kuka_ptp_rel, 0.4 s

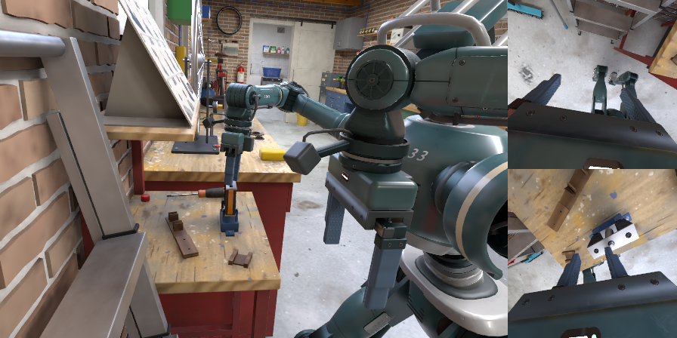R joints 116 54 -103 112 -73 85 -104, 426 -206 155, 7 11 -99, -33 -94 -13, 45. L joints -11 126 35 123 -50 86 -133, 321 267 227, 0 0 -100, 0 -100 0, 110. Torso joints 303. Base. Camera 492 572 444, -15 -94 -32, -99 13 6

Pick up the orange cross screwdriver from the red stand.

R: PTP_REL {A1 0.06, A2 -0.39, A3 0.07, A4 -0.55, A5 0.60, A6 0.48, A7 -0.15}
R: GRIP(24.5)
L: PTP_REL {A1 0.06, A2 -0.16, A3 -0.08, A4 -0.04, A5 -0.06, A6 0.09, A7 -0.10}
SET_base({forward -0.1, left -0.8, turn_left -0.08})
